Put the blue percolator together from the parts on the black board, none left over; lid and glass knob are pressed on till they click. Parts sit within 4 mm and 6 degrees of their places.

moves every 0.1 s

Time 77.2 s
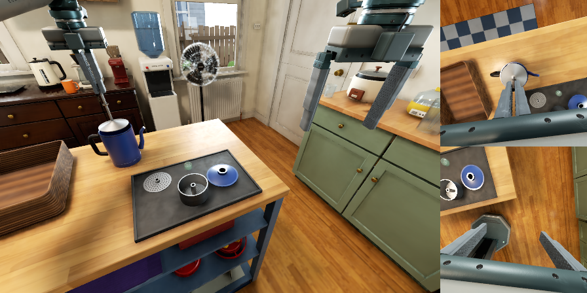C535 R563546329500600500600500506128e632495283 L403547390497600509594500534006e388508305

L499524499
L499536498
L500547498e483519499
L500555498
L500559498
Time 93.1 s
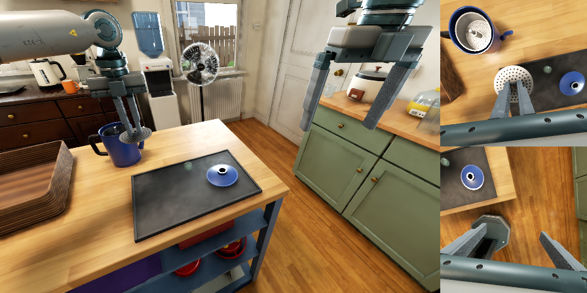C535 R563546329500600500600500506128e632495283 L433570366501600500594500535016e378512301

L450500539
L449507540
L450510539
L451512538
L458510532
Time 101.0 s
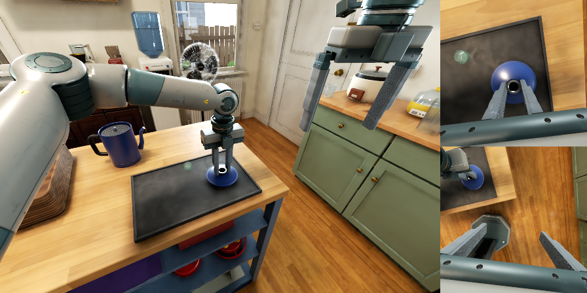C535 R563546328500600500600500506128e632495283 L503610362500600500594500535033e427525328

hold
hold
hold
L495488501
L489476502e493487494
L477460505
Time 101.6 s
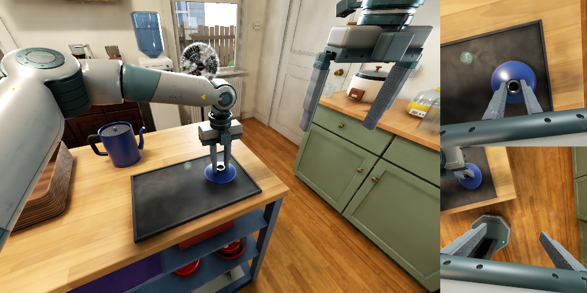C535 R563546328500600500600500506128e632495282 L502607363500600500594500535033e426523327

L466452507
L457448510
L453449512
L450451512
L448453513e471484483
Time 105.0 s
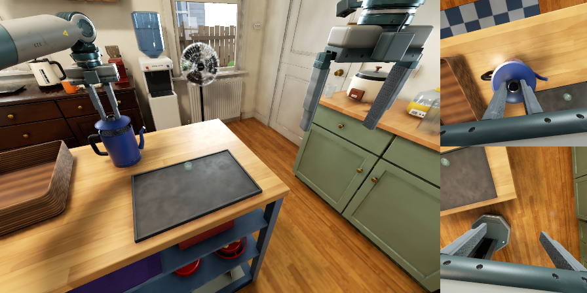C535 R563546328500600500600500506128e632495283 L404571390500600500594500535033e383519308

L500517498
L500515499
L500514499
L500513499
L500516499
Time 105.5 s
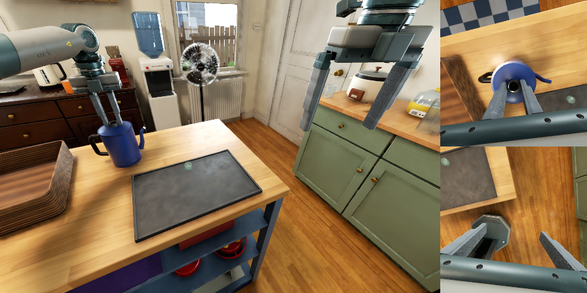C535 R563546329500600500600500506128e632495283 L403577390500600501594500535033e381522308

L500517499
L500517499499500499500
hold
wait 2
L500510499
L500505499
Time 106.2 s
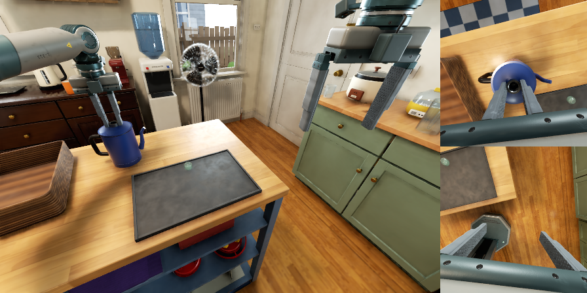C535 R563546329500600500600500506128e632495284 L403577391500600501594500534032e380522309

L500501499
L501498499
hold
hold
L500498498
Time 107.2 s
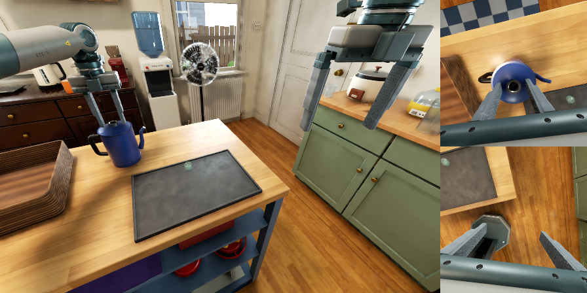C535 R563546328500600500600500506128e632495283 L404576390500600500594500535057e381522308

hold
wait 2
L503490498
L508480496
L524472492e514483503
L540472488
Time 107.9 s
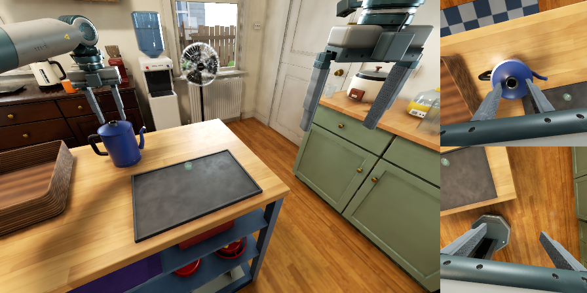C535 R563546328500600500600500506128e633495282 L406572389500600500594500535057e383519308

L554477485
L560484484
L562494483
L562503483e519493509
L560514483e518497510
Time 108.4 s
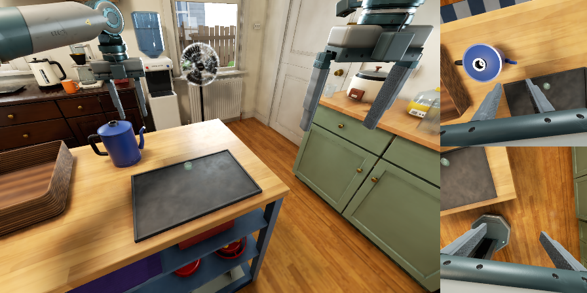C535 R563546329500600500600500506128e632495283 L431566383500600500594500535057e389513309

L558522484e519501512
L554531485e518507514
L551537486
L547542487
L544545488
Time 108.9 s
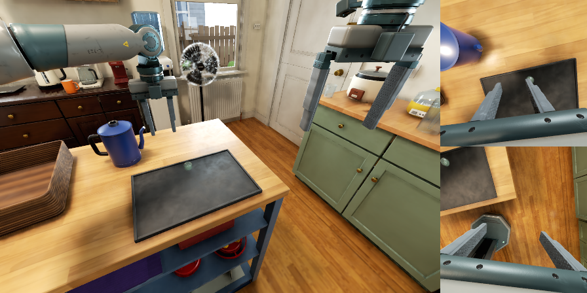C535 R563546329500600500600500506128e632495283 L455579377500600500594500535057e396514314

L539548489
L535549489
L528543491e514518514
L521534493e513513511
L512519496
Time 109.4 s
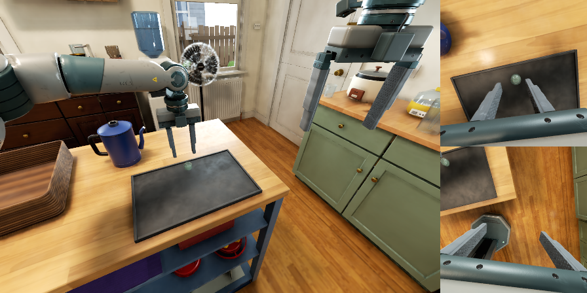C535 R563546328500600500600500506128e632495282 L469598373500600500594500535057e403522320

hold
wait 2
L499499499
hold
hold
L498499500
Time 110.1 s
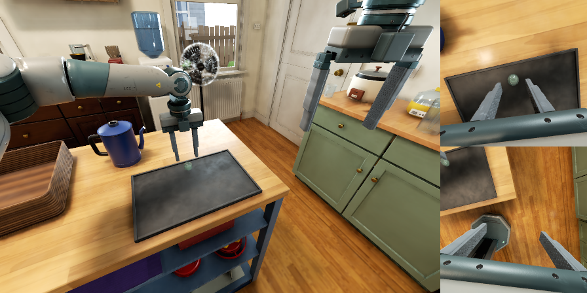C535 R563546329500600500600500506128e632495283 L471602373500600500594500535057e403523321

hold
hold
hold
L499506499
L499514499
L499522498
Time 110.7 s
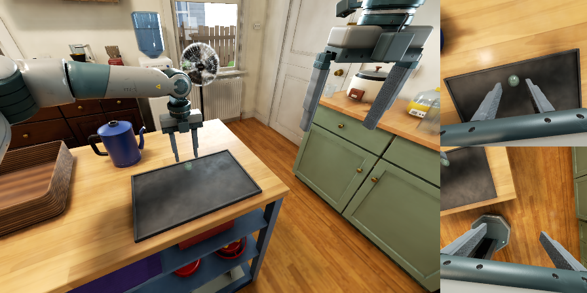C535 R563546329500600500600500506128e632495283 L470604373500600500594500535057e403524321

L499525499
L499523499
L499518499
L500510499
hold
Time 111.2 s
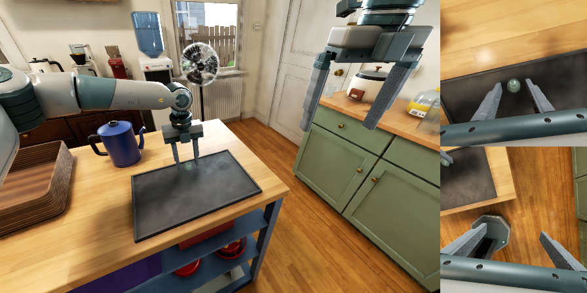C535 R563546328500600500600500506128e632495282 L470613373500600500594500535057e403529323

hold
L499499499500500500460
L499499499500500500460
L499499499500500500460
L499499499500500500490
L499499499500500500490
L499499499500500500490
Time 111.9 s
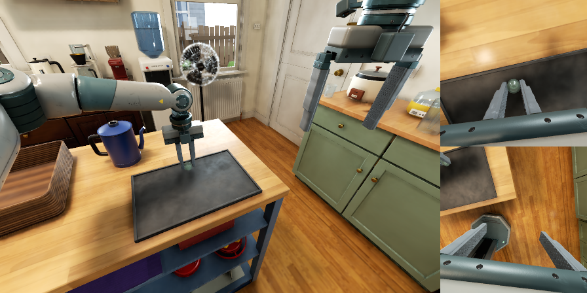C535 R563546328500600500600500506128e632495283 L470613373500600500594500535029e403529323

hold
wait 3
L498487499
L496475500
L489458502
L481448503e492477488
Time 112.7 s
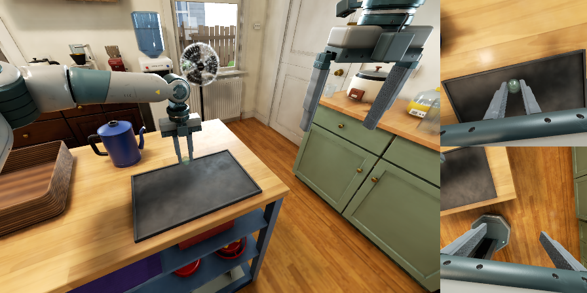C535 R563546328500600500600500506128e632495282 L468604373500600500594500535029e402526322

L472442505e488475485
L465443507e487478485
L460447509e486482485
L455450510e486484486
L452454511e486487486
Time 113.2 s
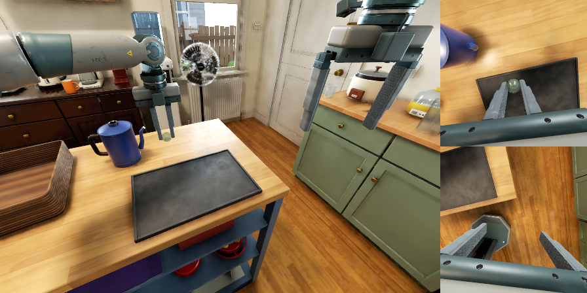C535 R563546329500600500600500506128e632495283 L455582377501600500594499535029e396516315

L448458511e487490488
L445464512e487494489
L441470513e488497491
L439477514e489500493
L437484515
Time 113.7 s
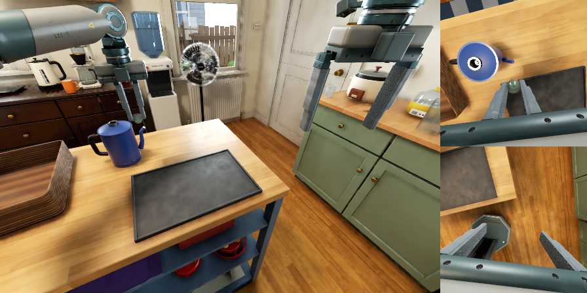C535 R563546329500600500600500506128e632495283 L428567384501600500594499535029e389513309

L436492515
L438499515
L447504512
L459506509
L477504505
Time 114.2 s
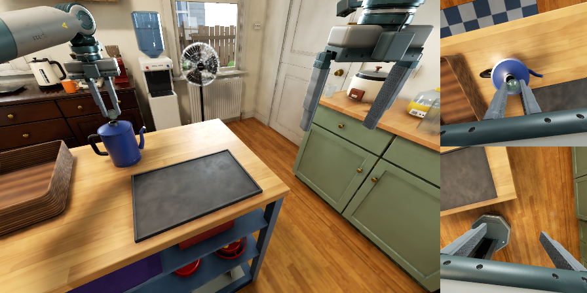C535 R563546329500600500600500506128e633495282 L405567389501600500594499535029e385517308

L489502501
hold
hold
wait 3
L501499499
L502499499
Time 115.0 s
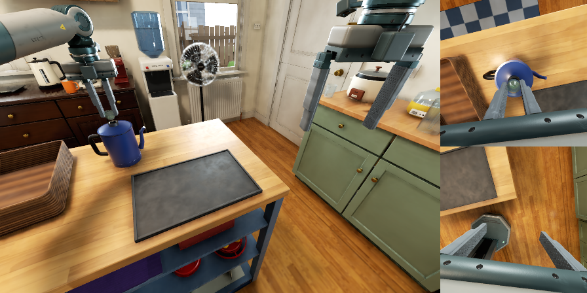C535 R563546328500600500600500506128e632495283 L403567390500600500594500535029e384517308

hold
hold
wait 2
L500503498
L500507498
L500512498
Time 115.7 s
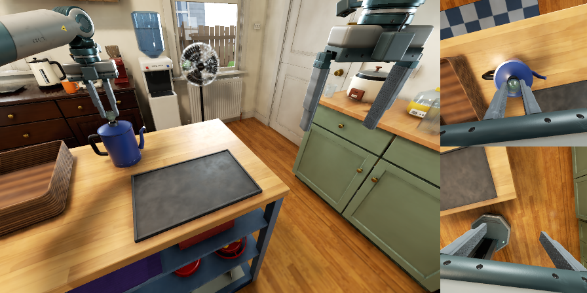C535 R563546328500600500600500506128e632495283 L404569390500600500594500535029e384518308

L500514499
L500514499
L500514499
L500513498
L500517498e498506501
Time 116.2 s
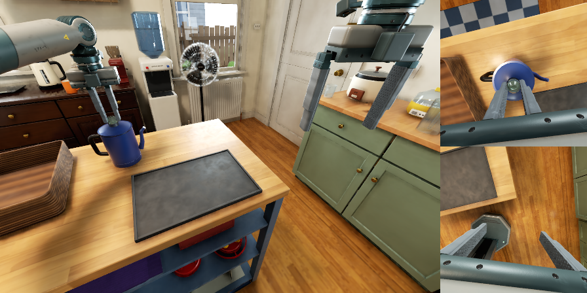C535 R563546329500600500600500506128e632495283 L404573390500600501594500535029e382520308

L500517499
hold
hold
hold
L500510498
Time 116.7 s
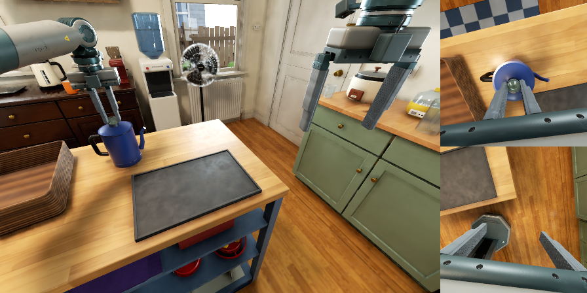C535 R563546329500600500600500506128e632495284 L403573391500600501594500535029e382520309

L500505498
L500501498
L501498498
hold
L501497498
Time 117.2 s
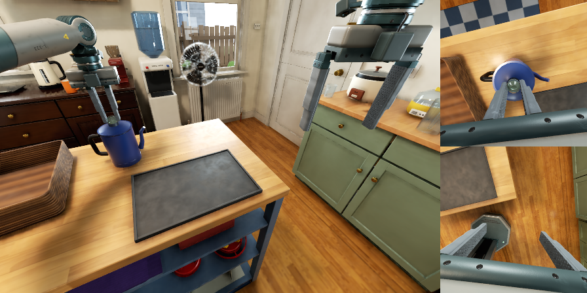C535 R563546329500600500600500506128e632495283 L404573390500600500594500535029e382519308

hold
hold
L501497498500501500540
hold
hold
hold
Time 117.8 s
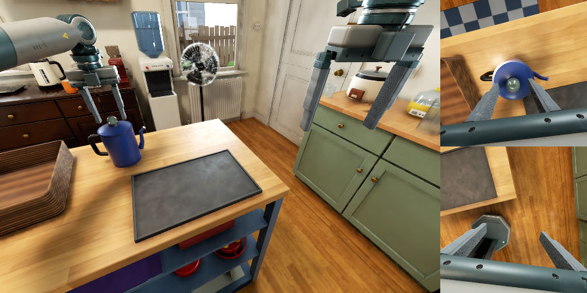C535 R563546328500600500600500506128e632495283 L404572390500600500594500534069e382519308

hold
hold
hold
hold
L500488498
L500475498500500500540
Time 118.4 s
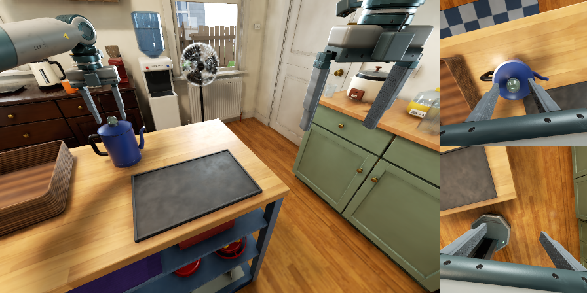C535 R563546328500600500600500506128e632495283 L404572390500600500594500534069e382519308

L500457496500500500540
L501446491500499500540
L501443481500499500518
L502448471
L501462467e490480480
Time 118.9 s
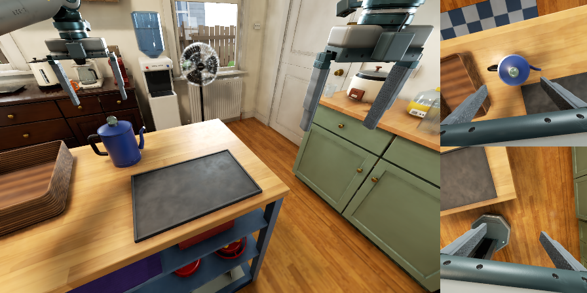C535 R563546328500600500600500506128e632495282 L404551385500600500594499535128e385510305

L500476470e488486482
L500489480
hold
hold
hold
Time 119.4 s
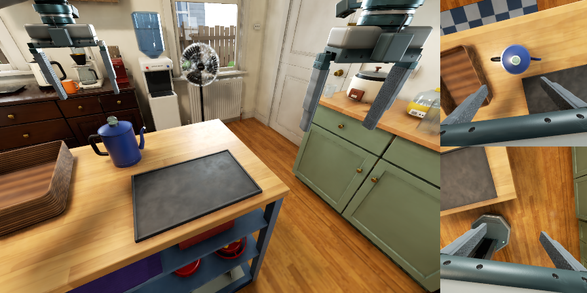C535 R563546329500600500600500506128e632495283 L404545377500600500594500535128e382506300

hold
hold
hold
hold
hold
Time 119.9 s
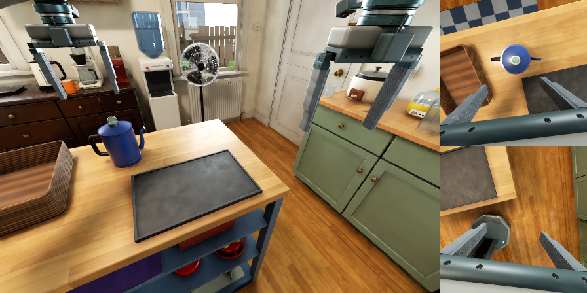C535 R563546329500600500600500506128e632495283 L404545377500600500594500535128e382506300

hold
hold
hold
hold
hold
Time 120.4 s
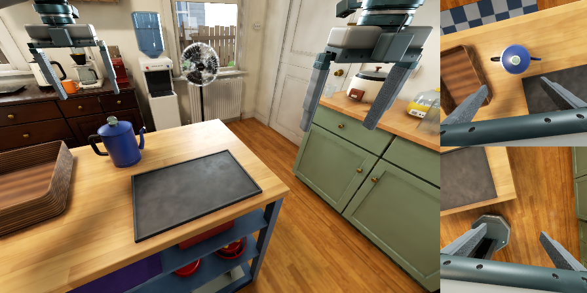C535 R563546329500600500600500506128e632495283 L404545377500600500594500535128e382506300

done
